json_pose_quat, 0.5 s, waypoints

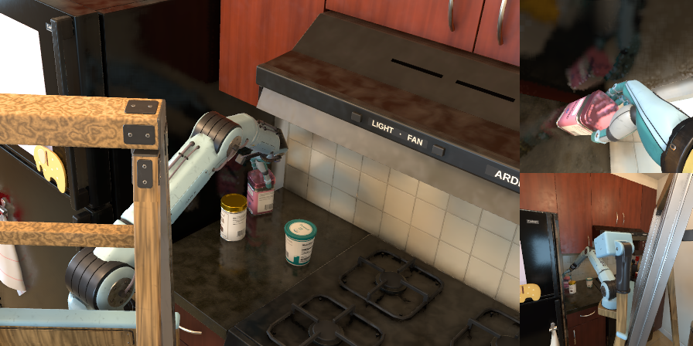R 920 -441 1038, 17 -18 -97, 93 37 9, 77, tips 14 1 125, 21 93 126, 4 93 125, -12 90 122, -28 90 109. Camera -928 -332 2127, 86 -5 -50, -2 -100 5
{"arm": {"position": [0.920, -0.441, 1.038], "rotation": [0.122, 0.562, 0.817, -0.026], "gripper": 0.077, "thumb": [0.014, 0.001, 0.125], "index": [0.021, 0.093, 0.126], "middle": [0.004, 0.093, 0.125], "ring": [-0.012, 0.090, 0.122], "little": [-0.028, 0.090, 0.109]}}

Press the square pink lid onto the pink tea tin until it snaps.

{"arm": {"position": [0.923, -0.441, 1.025], "rotation": [0.062, 0.560, 0.825, -0.039], "gripper": 0.062, "thumb": [0.013, 0.020, 0.125], "index": [0.021, 0.082, 0.126], "middle": [0.004, 0.086, 0.125], "ring": [-0.013, 0.088, 0.122]}}
